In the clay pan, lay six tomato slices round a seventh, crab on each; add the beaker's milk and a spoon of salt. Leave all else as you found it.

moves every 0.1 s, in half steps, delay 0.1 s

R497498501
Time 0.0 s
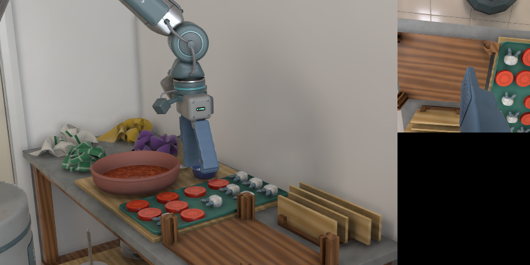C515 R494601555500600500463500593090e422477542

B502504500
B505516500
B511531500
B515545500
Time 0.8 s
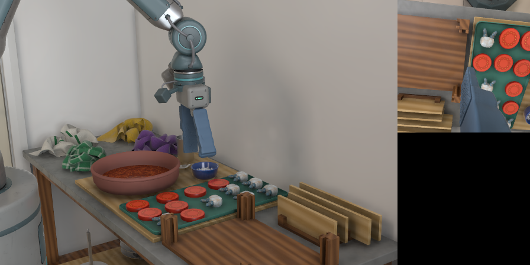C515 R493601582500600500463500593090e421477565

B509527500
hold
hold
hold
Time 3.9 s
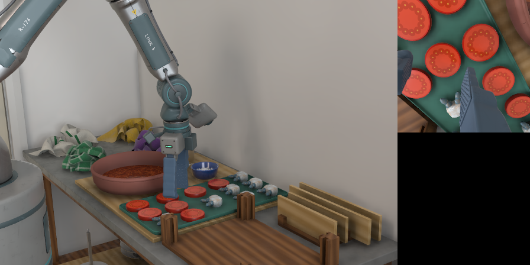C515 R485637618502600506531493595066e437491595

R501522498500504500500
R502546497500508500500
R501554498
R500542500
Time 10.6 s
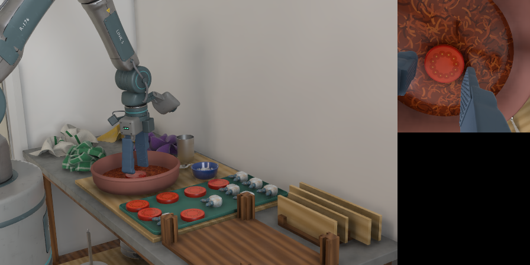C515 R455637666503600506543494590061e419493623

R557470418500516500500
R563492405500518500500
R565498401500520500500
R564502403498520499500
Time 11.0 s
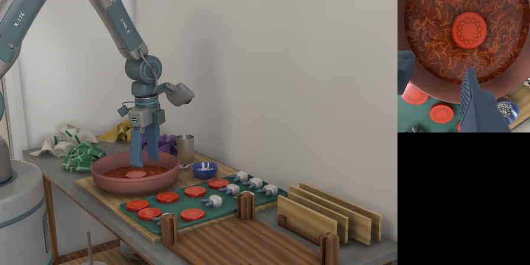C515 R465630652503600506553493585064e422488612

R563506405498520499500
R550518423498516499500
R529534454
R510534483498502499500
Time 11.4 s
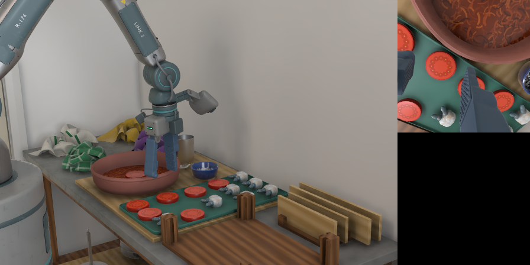C515 R478632633504600506563493577064e430489603

R502518497
hold
R498498499
hold
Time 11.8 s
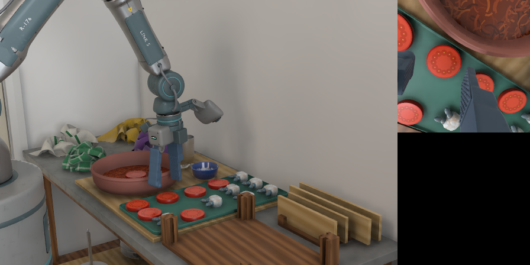C515 R480637631504600505564494576064e433491603

hold
hold
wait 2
R500524500
R499550502
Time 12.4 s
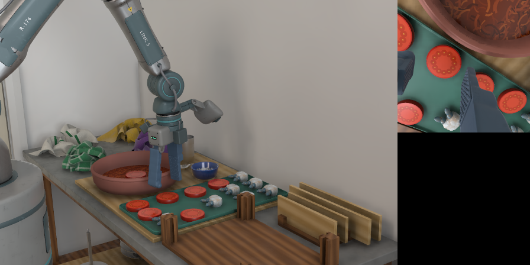C515 R480637631504600505564494576064e434492603

R499558502
R500542500
R498522496
hold
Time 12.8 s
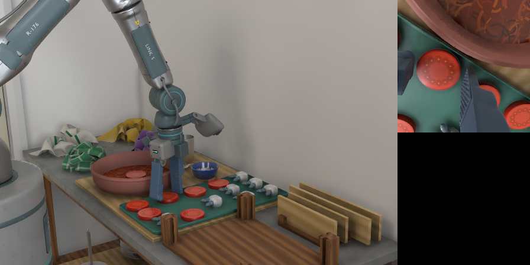C515 R480647632504600504564494577064e439498607

hold
R498498499
R498498499500500500489
hold
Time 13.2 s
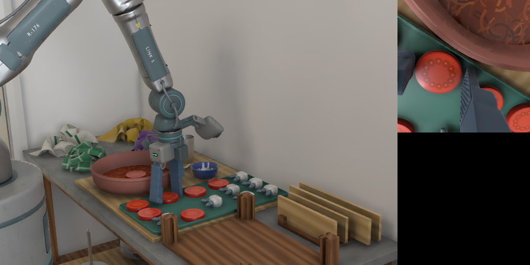C515 R480648632504600505564494576064e440499607

hold
hold
hold
hold
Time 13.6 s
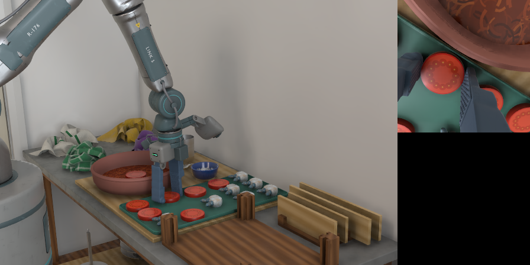C515 R480648632504600505564494577055e440499607

hold
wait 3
R498498499500500500497
R498498499500500500496
R498498499500500500509
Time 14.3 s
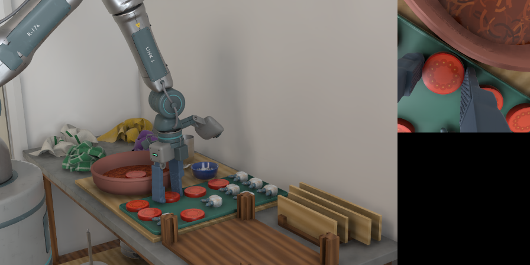C515 R480648632504600505564494577053e440499607

hold
hold
hold
hold
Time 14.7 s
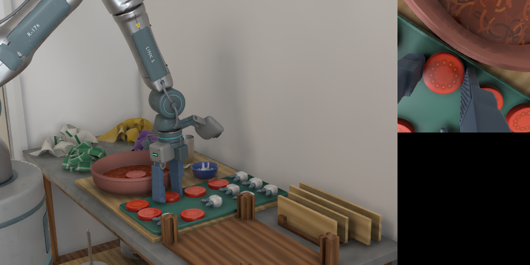C515 R480648632504600505564494577053e440499607

hold
R498472499
R498442499
R494414503500498500500
R482410510500494500500
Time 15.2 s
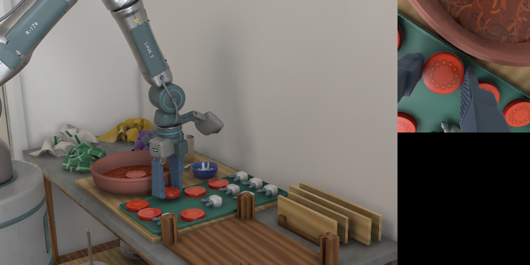C515 R480643632504600505564494576053e437495605

R459426534500484500500
R435450555500472500500
R417476570499466502500
R413490574499464502500
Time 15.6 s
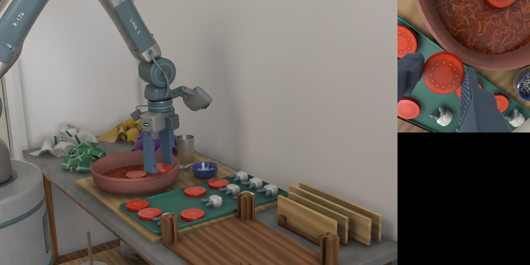C515 R472628638504600505556494583053e425486604

R409498576500462500500
R409498576502462501500
R407498575502462501500
R410500575501462503500
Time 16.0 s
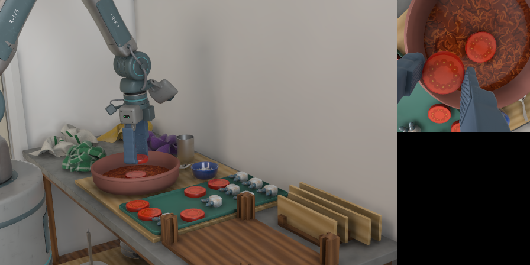C515 R454627653503600505532494595053e415484612

R411504573502462501500
R418512568503466502500
R440526546503476502500
R471538522501488503500
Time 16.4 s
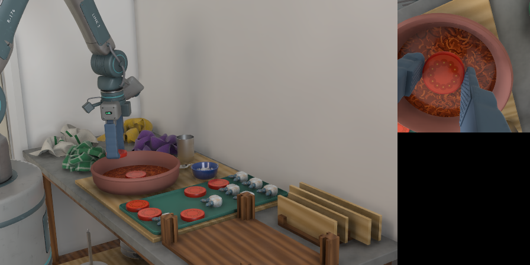C515 R436628668501600506506494600053e407485620

R493528505
R498510499502500501500
hold
hold
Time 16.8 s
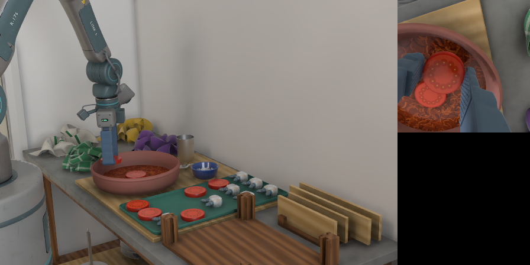C515 R433634671500600506501494600053e407488625

R501516498
R502536497
R500544496
R500536496
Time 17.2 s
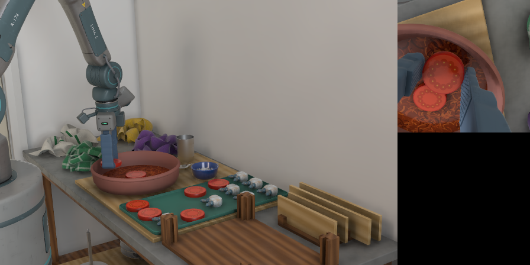C515 R433638671500600506501494600053e409490627

R499526497
R499520497
hold
hold
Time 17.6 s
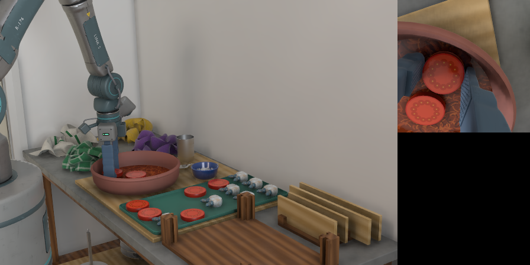C515 R433644671500600506501494600053e411494631

hold
hold
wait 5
R498498496500500500508
hold
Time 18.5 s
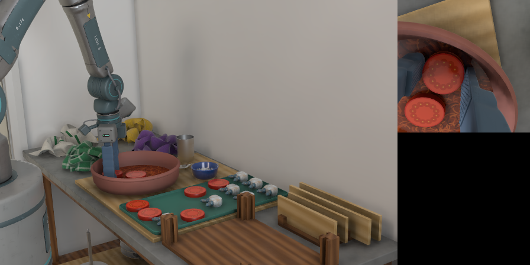C515 R433645671500600506501494600053e411495631

hold
hold
R499482497
R499458497
R504436486500492500500
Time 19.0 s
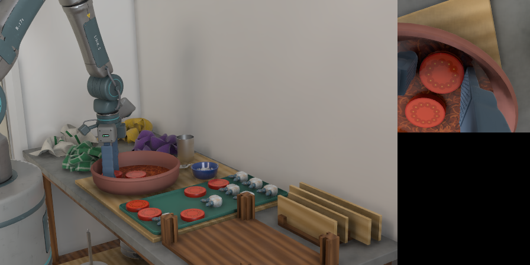C515 R433644670500600506501494600061e411494630

R510428464500478500500
R520442435498460499500
R527468409498444499500
R531490395497436501504
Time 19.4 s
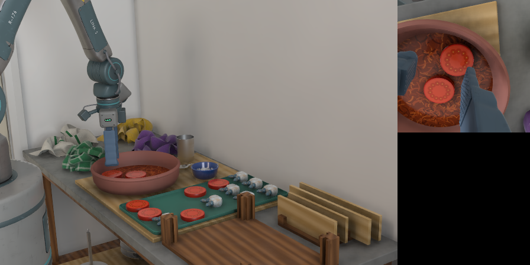C515 R435631664500600506486494599061e408485620

R534498390497432501500
R532498389498430499500
R531498388498430499500
R532498389498432499500
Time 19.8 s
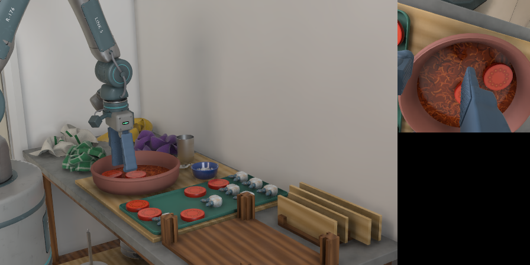C515 R442630643497600505443494582065e413481609

R534498390497432501500
R535500388497432501500
R533500387497430501500
R531502391497434501500
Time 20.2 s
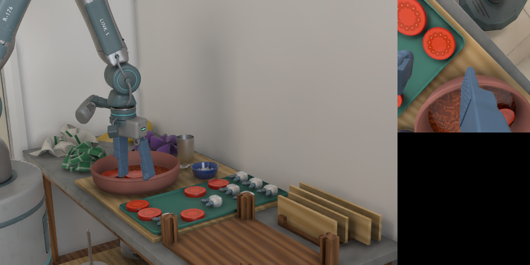C515 R449630621495600503411494545065e418480597

R529508399497438501500
R522520423497452501500
R513534454498472499500
R506534482498488499500
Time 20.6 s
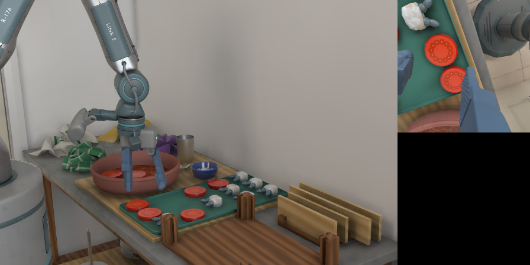C515 R456632601493600501400493504065e425481588

hold
hold
hold
hold
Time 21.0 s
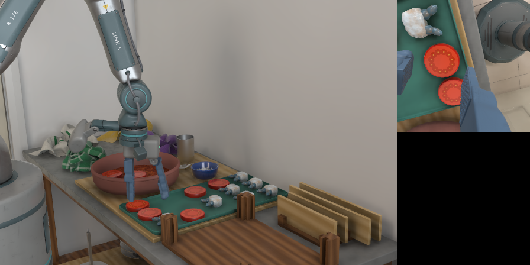C515 R457637599494600500400494499065e429483588

hold
hold
R499500502
hold
hold
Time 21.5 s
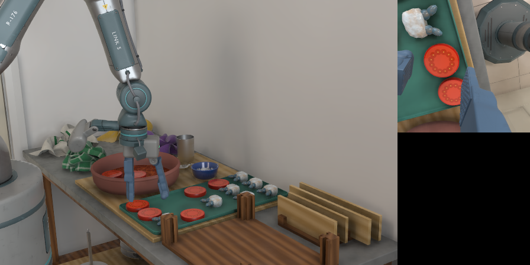C515 R457637599494600500400494499065e429483588

hold
R501520498
R502542497
R505546496
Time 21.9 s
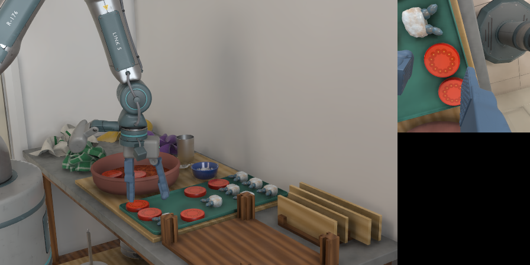C515 R457638599494600500400494499065e430484589

R507530500
R512514500
R516504500
R520498498
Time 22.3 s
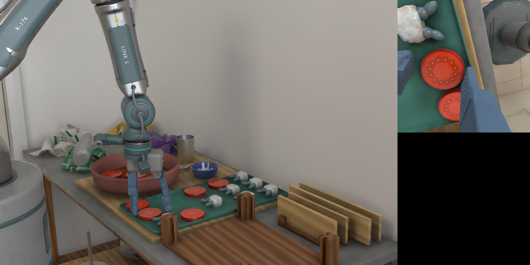C515 R459646599494600500400494499065e437490590

R519498499
R512498500
hold
hold
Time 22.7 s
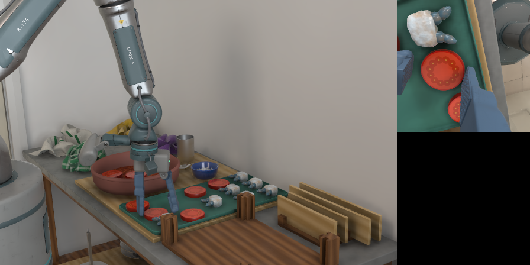C515 R462646599494600500400494499065e439491590

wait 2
R496500500
R496502500
R496508500
R498512499
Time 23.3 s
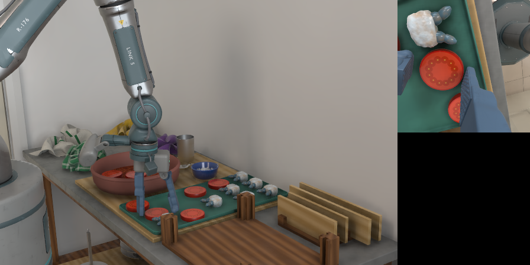C515 R462646599494600500400494499065e439491590

hold
hold
R498498499500500500487
hold
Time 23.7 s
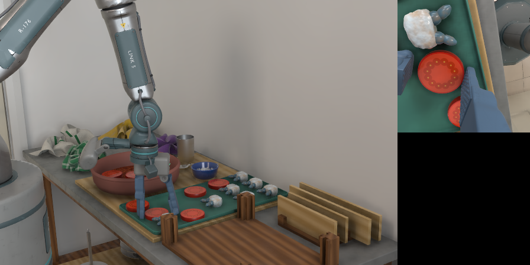C515 R462648599494600500400494499065e440492590

hold
hold
hold
hold
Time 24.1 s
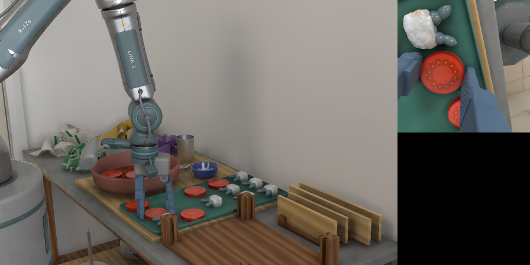C515 R462648599494600500400494499055e440493590

hold
hold
hold
hold
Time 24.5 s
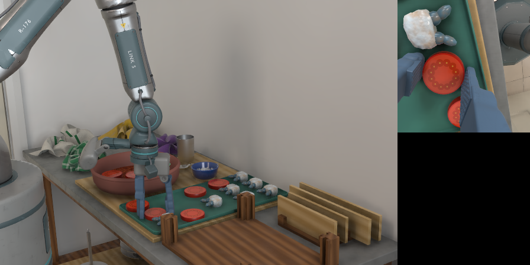C515 R462648599494600500400494499053e440493590

R497474501
R496448502
R492424509500502500500
R485420521500504500500
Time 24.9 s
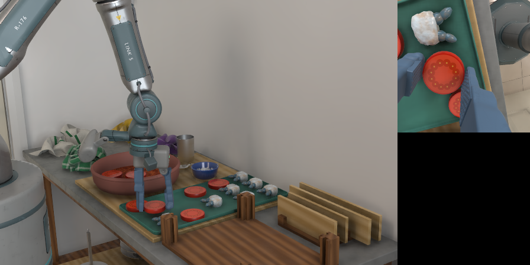C515 R462642599494600500400494499053e436489589

R472438548500510500500
R457462574500516500500
R447484590500518500500
R445494593500518500500
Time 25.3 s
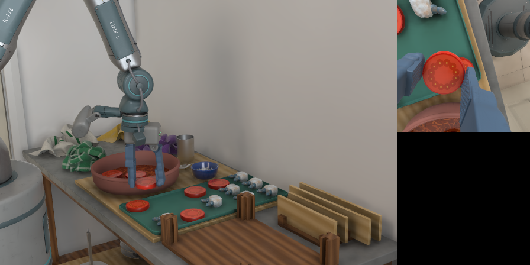C515 R456631610494600500400494507053e424481591

R443498594502520501500
R444498595502520501500
R444498595503520499500
R444500595502518501500
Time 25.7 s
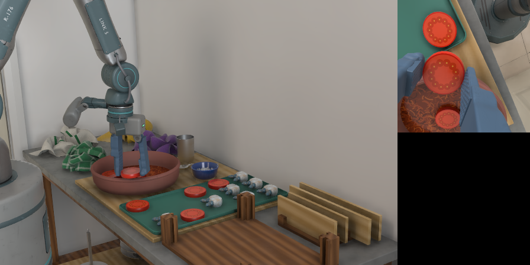C515 R444630629494600500402494521053e416480602

R445500593503518502500
R449502588503518502500
R463512564503514499500
R479522536
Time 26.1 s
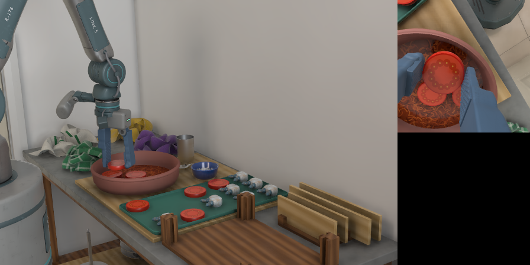C515 R433631647494600501406494533053e410482611

R493520512502502501500
hold
R498498499
hold
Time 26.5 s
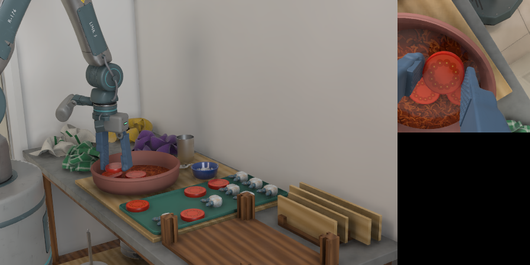C515 R432634650494600502406494535053e410484616

hold
R499498497
hold
R499498495
hold
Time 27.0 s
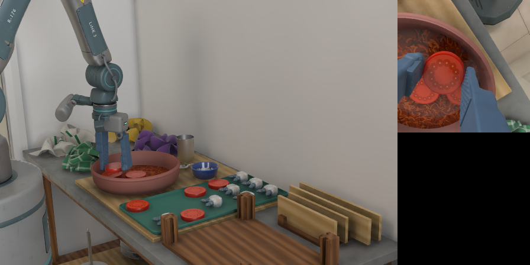C515 R432634650494600502406494535053e410484616

hold
hold
R502514497502502501500
R504532498502504501500
R504542498500504500500
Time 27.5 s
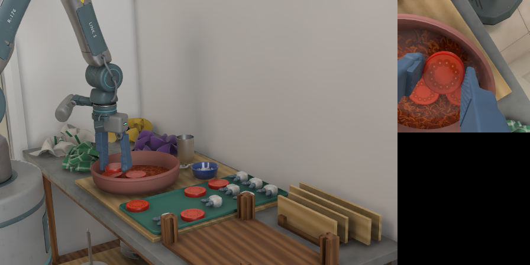C515 R432635650494600502407494535053e411485617

R501538498
R499528497
R498518496
R499508497
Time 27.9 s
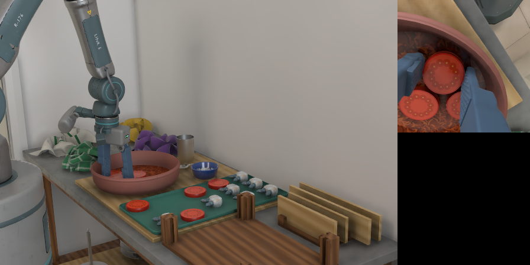C515 R433643650494600502407494537053e416490622

hold
hold
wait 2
R498498496500500500508
hold
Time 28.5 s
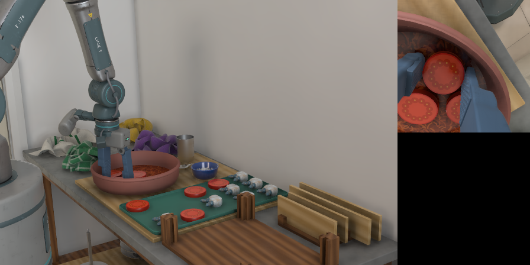C515 R433645650494600502407494537053e416491623

hold
hold
R501492498
R501472498
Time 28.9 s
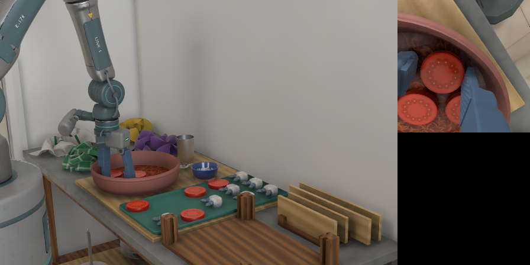C515 R432645650494600502407494537061e416491623

R500448496
R505432475501494498500
R516432454500488500505
R529454427500482500500
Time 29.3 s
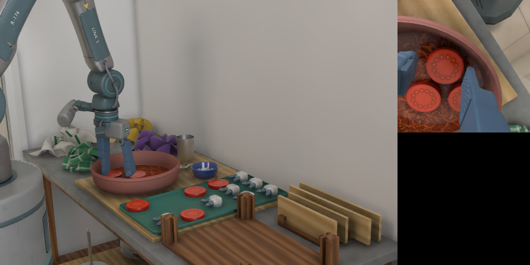C515 R433636648494600502407494536061e412485616

R537480408500476500500
R540496396500474500500
R538500395498474499500
R537506397498474499500
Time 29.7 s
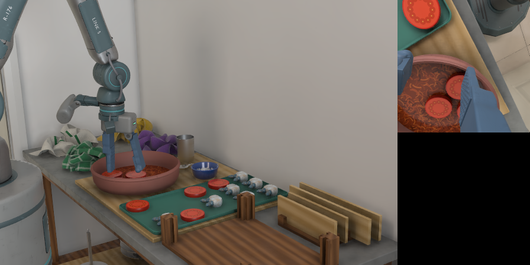C515 R440630632494600502402493521066e414480604

R536514407498476499500
R523528437497484501500
R511536469
R502528492
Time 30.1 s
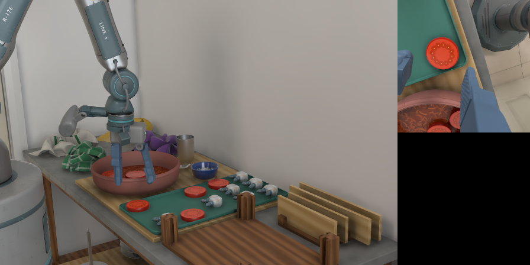C515 R447633614493600502400493505066e421481596

R499510497
hold
hold
hold
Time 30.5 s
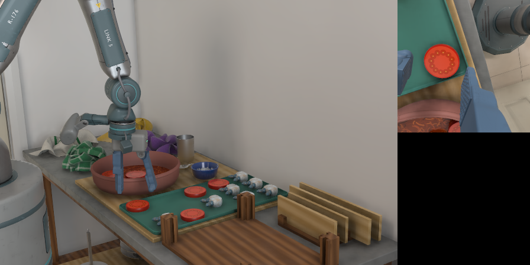C515 R448637613493600500400493505066e424483597

hold
R499500502
hold
R499498502
hold
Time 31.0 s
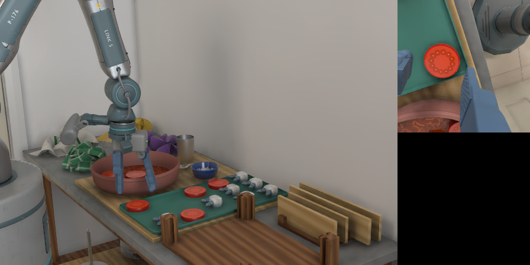C515 R448637613493600500400493505066e425483598

hold
hold
R499522497
R500544496
R503546495
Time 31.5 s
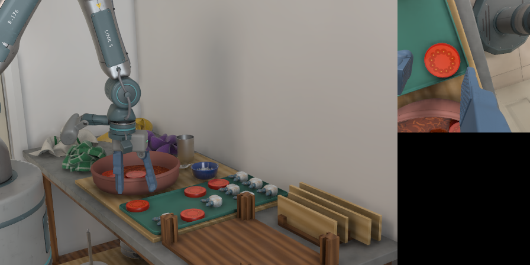C515 R448638613494600500400494505066e426484598

R506530497
R511514497
R515504497
R522498499
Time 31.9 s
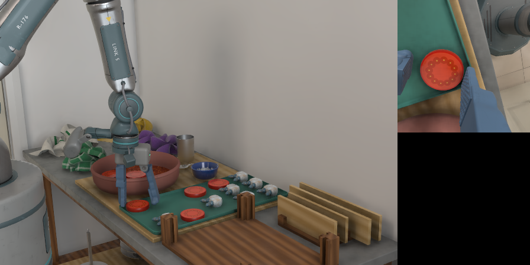C515 R450646613493600500400493505066e432490601

R520496498
R513498498
hold
hold
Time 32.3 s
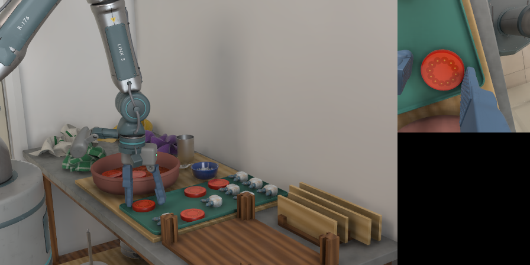C515 R454646613493600500400493505066e434490600

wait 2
R497498498
R496500500
R496506500
R497512501
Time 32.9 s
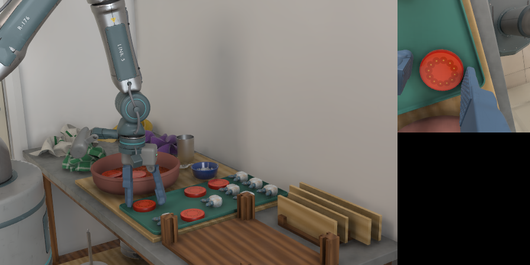C515 R453646613493600500400493505066e434490600

R498510499
hold
hold
hold
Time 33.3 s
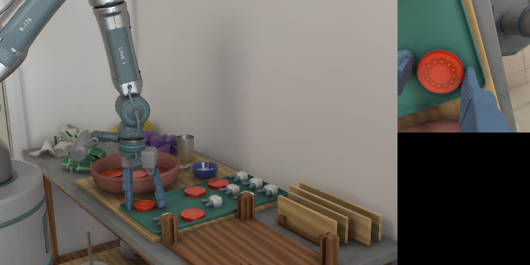C515 R453648613493600500400493505066e435492601

R498498499500500500487
hold
hold
hold
hold
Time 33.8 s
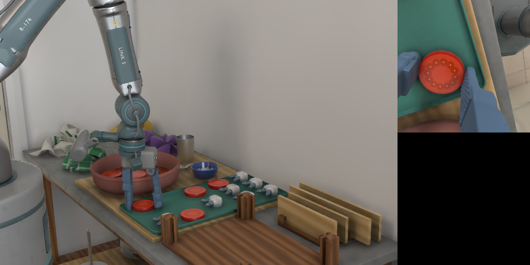C515 R453648613493600500400493505057e435492601

hold
hold
hold
hold
